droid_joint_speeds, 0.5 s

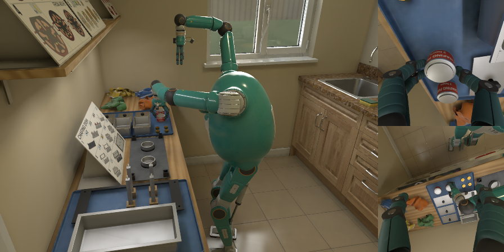R joints 12 147 23 96 -31 97 116, 326 -295 410, 0 0 -100, 0 100 0, 126, tips 0 -75 146, 12 74 147, -12 74 147. L joints 102 -5 -72 41 -90 75 65, 467 -234 45, -1 -22 -98, 100 0 -1, 52, tips 0 34 145, 12 -35 146, -12 -35 146. Torso joints 471. Base. Camera 94 1416 775, 10 -90 -43, -99 -10 -1

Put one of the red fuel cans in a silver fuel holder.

[0.00, 0.00, 0.00, 0.00, 0.00, 0.00, 0.00, 0.00, 0.000, 0.000, 0.000, 0.000, 0.000, 0.000, 0.000, 0.000, 0.000, 0.05, 0.10, 0.03, 0.15, 0.03, 0.06, 0.07, 0.71, 0.000, -0.003, -0.001, 0.000, 0.005, 0.000, 0.000, 0.004, 0.000, 0.000, 0.000, 0.000, 0.000]
